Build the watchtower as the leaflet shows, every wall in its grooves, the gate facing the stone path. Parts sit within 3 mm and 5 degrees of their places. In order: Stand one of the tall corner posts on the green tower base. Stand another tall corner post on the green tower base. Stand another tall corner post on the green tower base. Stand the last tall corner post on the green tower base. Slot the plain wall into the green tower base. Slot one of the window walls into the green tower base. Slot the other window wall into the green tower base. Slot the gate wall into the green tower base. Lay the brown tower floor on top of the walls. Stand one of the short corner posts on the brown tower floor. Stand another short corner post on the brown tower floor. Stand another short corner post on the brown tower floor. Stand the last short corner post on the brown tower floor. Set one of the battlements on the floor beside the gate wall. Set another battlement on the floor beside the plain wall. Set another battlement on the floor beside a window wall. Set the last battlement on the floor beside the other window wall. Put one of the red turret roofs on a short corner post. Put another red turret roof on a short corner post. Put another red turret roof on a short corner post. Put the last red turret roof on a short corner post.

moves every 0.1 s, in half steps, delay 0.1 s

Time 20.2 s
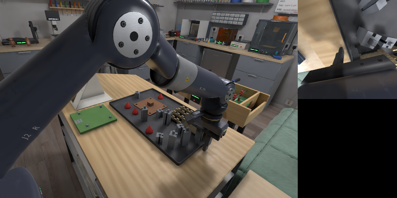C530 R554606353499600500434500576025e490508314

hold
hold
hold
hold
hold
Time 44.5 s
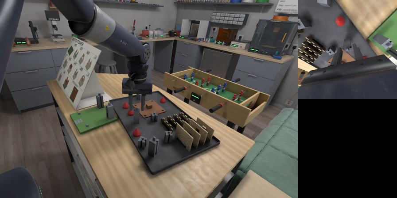C530 R493592384499600499400499495035e455487323

R500530498
R500516498
R500504498
hold
R500498498500498500479
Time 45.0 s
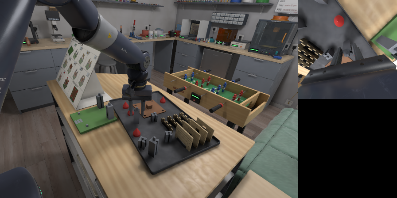C530 R493597384499600500400499495035e457489326

hold
hold
hold
hold
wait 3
R498478498500504500500
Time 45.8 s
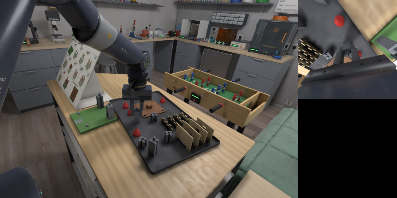C530 R493597384499600499400499494023e457489326

R494454496500508500500
R479432491502518500500
R463426487500528500500
R447434482500534500500
R436450481500534500500
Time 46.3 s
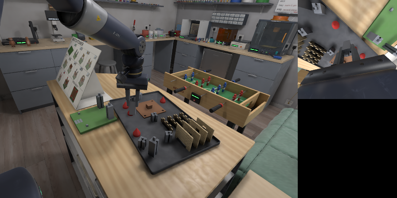C530 R487583383500600500401500510023e452483320

R430464479500534500500
R430474479500536502500
R430484477500536502500
R428488477500534500500
R428494479500534500500
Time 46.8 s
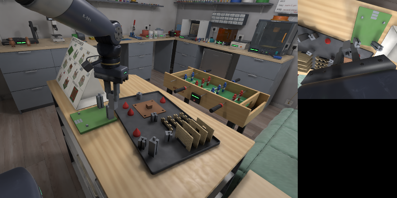C530 R468576377500600500409500542023e441476310

R428500479500536502500
R426512477500536502500
R428524477500534500500
R440544480500532500500
R457558485500530502500
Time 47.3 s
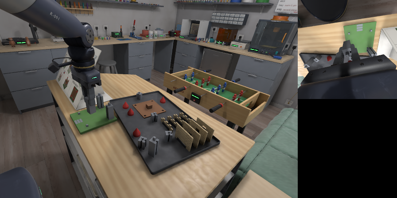C530 R449579371500600499428501569023e433472304

R475556492500520502500
R492544497500510500500
R500524498500504500500
R500506498
hold
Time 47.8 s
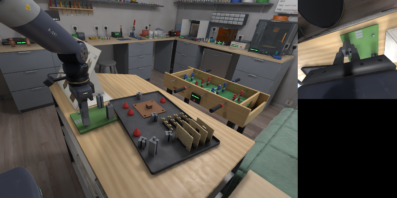C530 R444591370500600499438501578023e432474310

hold
hold
R502502500
R502506500
R500508500500500502500
R500508498
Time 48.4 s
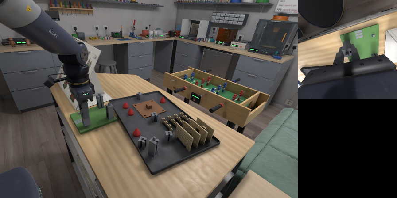C530 R444592370500600499438501578023e432475311

R500508498
R500508498
R500506498
R500508498
hold
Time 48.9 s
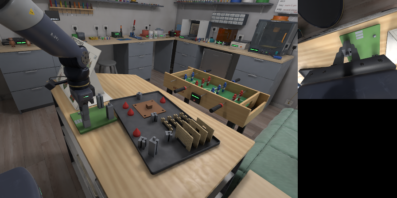C530 R444594370499600499438500578023e433475312

R500502498
hold
hold
R500498498500500500512
hold
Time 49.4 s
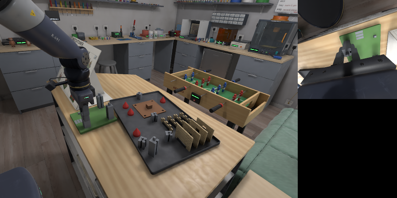C530 R444595370499600499438500578025e433476313

hold
hold
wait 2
R500478498
R504456496
R521438490500498500500
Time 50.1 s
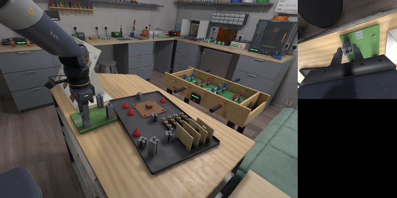C530 R444591370499600499438500578035e433475312

R543432481500496500500
R566446471500494500500
R581468462500490500500
R593482459500488500500
R593490459500488500500
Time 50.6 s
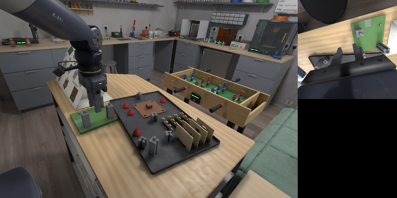C530 R460578364499600499433500574035e434471300

R595496459500488498500
R593500459500488498500
R593502457500488498500
R591502459500488498500
R595506459500488500500
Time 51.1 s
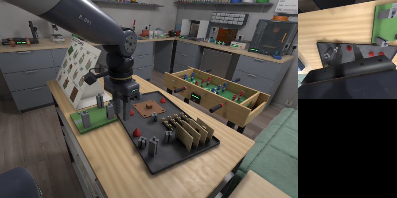C530 R485578353499600500425499566035e442472298

R593508459500490500500
R585514462500490498500
R574520466500492498500
R550526476498494498500
R527528486
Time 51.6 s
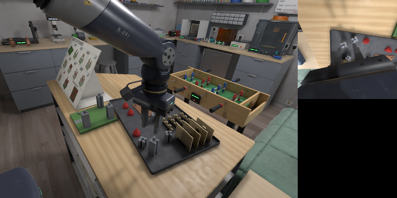C530 R508582344498600500419499559035e453475299

R510518495
hold
hold
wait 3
R498500500
hold
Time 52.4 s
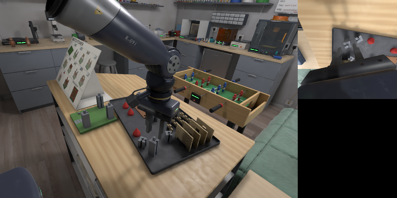C530 R510585343499600500419500558035e457477300

hold
hold
R500514498
R500528498502500500500
R500540498
R500542498
